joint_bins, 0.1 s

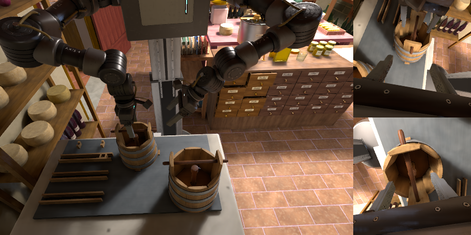R joints 83 29 -110 116 -70 -15 -89, 419 -192 203, 0 3 -100, 99 -12 0, 77. L joints 83 21 -111 106 -28 -1 -108, 437 -40 264, -8 -67 -74, -99 12 0, 80. Torso joints 937. Base. Camera 973 -92 774, -71 10 -70, 16 99 -1

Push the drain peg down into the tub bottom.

129 144 133 136 136 130 119 186 128 128 128 128 128 127 128 184 128 128 128 128
